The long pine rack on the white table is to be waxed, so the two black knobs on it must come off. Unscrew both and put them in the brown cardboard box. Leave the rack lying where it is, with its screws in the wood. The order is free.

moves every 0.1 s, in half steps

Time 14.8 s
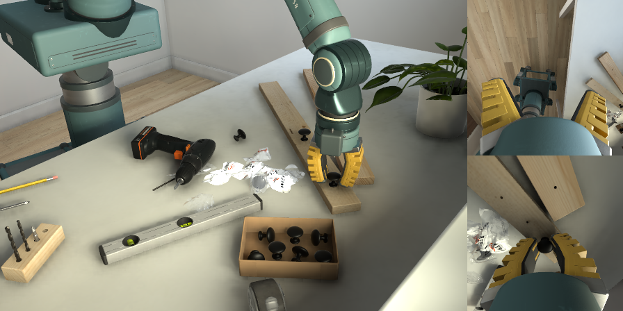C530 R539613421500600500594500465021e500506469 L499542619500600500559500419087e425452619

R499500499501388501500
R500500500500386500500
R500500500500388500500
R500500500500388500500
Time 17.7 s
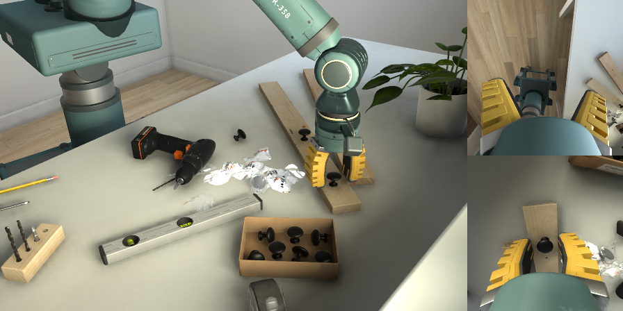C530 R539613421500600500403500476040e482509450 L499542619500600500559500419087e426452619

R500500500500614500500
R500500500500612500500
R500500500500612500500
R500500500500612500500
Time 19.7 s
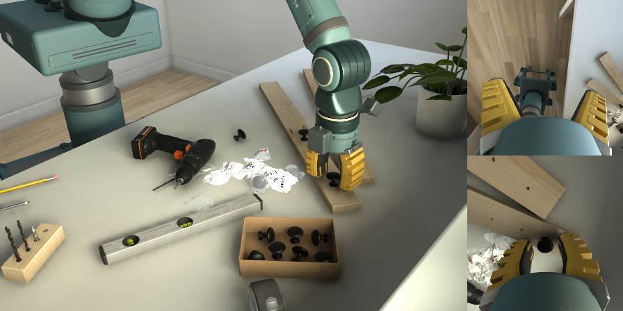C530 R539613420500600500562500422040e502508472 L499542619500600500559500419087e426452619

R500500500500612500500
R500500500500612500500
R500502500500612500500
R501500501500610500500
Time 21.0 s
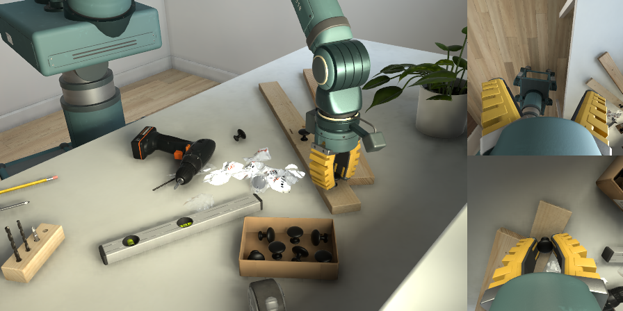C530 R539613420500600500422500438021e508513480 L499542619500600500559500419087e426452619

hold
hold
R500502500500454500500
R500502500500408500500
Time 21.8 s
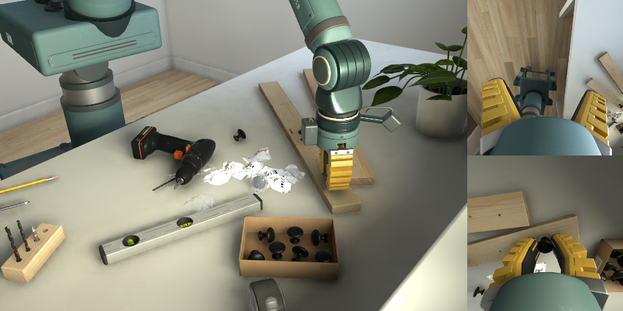C530 R539613420500600500505500400021e505509476 L499542619500600500559500419087e426452619

R500502500500386500500
R500502500500386500500
R500502500500390500500e477488472
R500500500501388501500
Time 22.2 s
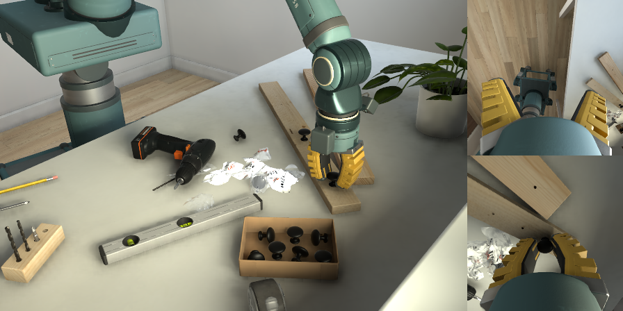C530 R539613421500600499578499437021e502507471 L499542619500600500559500419087e426452619

R500500500501386501500
R500502500500388500500
R500502500500390500500
R500502500500386500500
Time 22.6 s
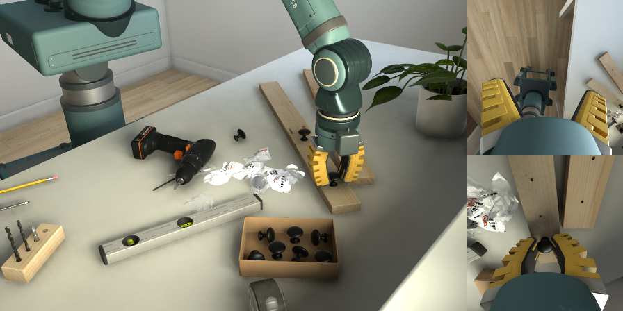C530 R539612421500600500597500526021e498506466 L499542619500600500559500419087e426452619

R500502500500388500500
R500502500500388500500
R500500500500386500500
R500500500500388500500
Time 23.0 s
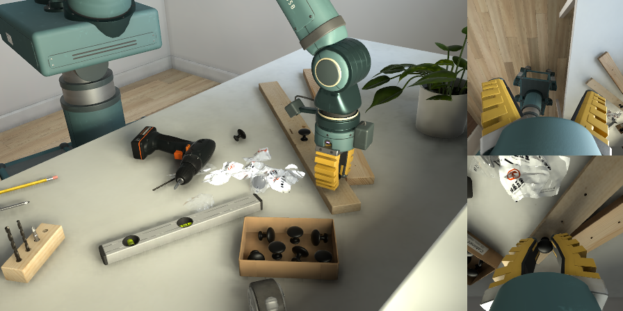C530 R539612421500600500545500589021e494505462 L499542619500600500559500419087e426452619

R500502500501386501500
R500502500501388501500
R500502500500386500500
R500502500500390500500
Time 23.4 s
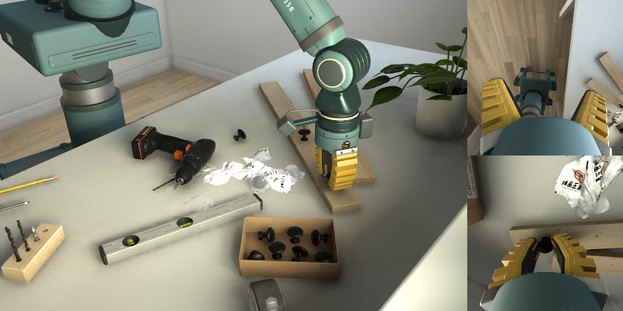C530 R539612421500600500464500593021e490506457 L499542619500600500559500419087e426452619

R500502500500388500500
R500502500501388499500
R500502500501386499500
R500500500500390500500
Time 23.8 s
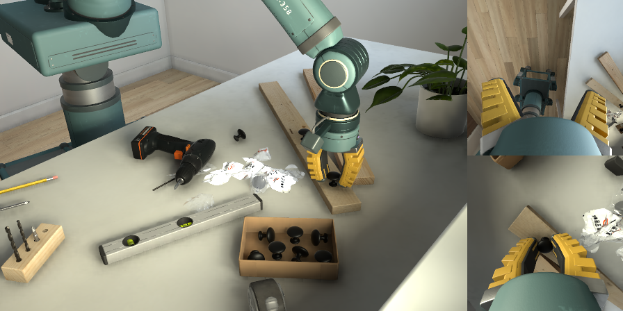C530 R539612420500600500407500537021e486507453 L499542619500600500559500419087e426452619

R500500500500386500500
R500502500500386500500
R500502500500388500500
R500502500500396500519
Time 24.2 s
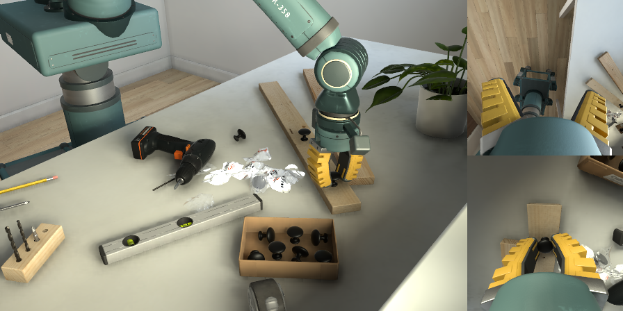C530 R539612420500600500411500455021e482509450 L499542619500600500559500419087e426452619

R500502500500422500500
R500500500500452500500
R500500500500478500500
R500500500501494499500
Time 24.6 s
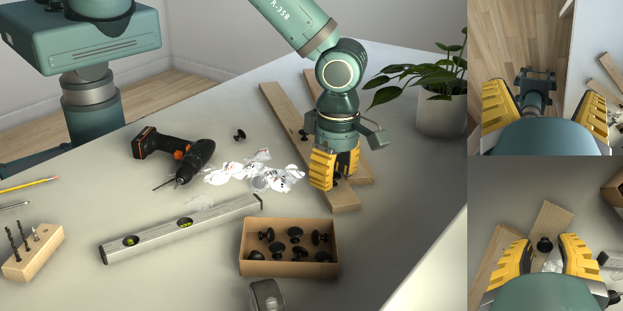C530 R539612421500600500429500430040e480510448 L499542619500600500559500419087e426452619

hold
R500500500500500500500
hold
hold
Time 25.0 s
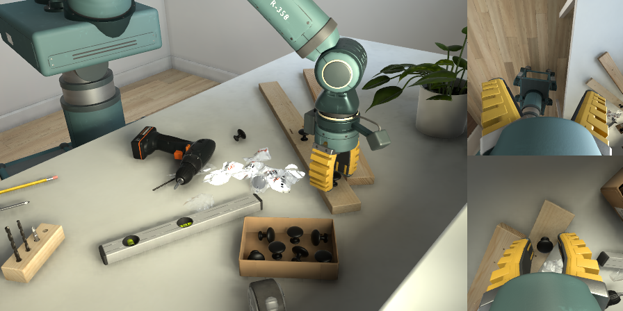C530 R539612421500600500429500430040e480510448 L499542619500600500559500419087e425452619

R500500500500546500500
R500500500500594500500
R500500500500612500500
R500500500500610500500e511492511
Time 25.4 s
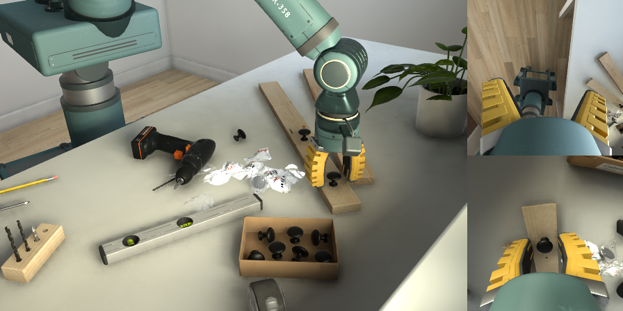C530 R539613421500600500401500487040e483508451 L499542619500600500559500419087e425452619

R500500500500610500500
R500500500500612500500
R501500501500614500500
R500500500500612500500
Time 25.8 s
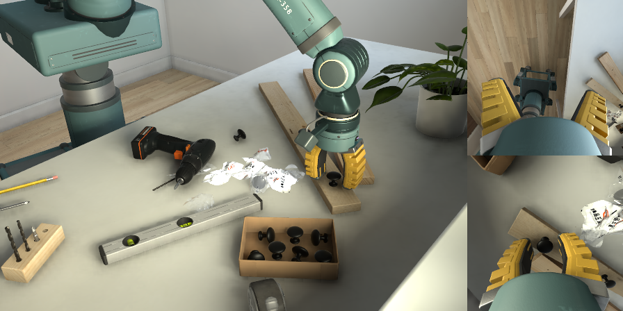C530 R539613421500600500424500565040e486507454 L499542619500600500559500419087e426452619

R499500499500610500500
R500500500500610500500
R501500501500612500500
R500500500501610501500
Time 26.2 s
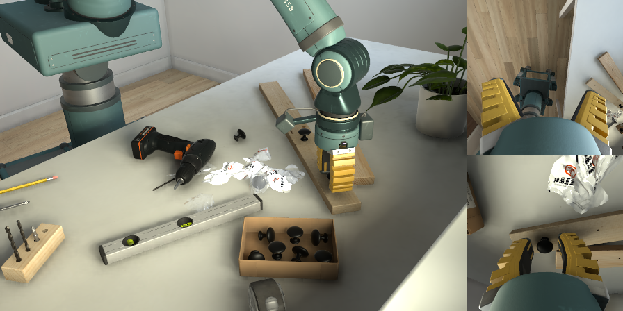C530 R539613421500600500497500600040e490505458 L499542619500600500559500419087e426452619

R499500499501612501500
R500500500500612500500
R501500501500610500500
R500500500500612500500
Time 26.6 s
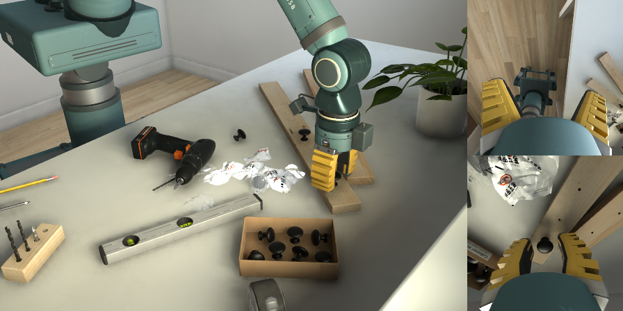C530 R539612421500600500572500569040e494505462 L499542619500600500559500419087e426452619

R500500500500612500500
R500500500500610500500
R500500500500612500500
R500502500500614500500
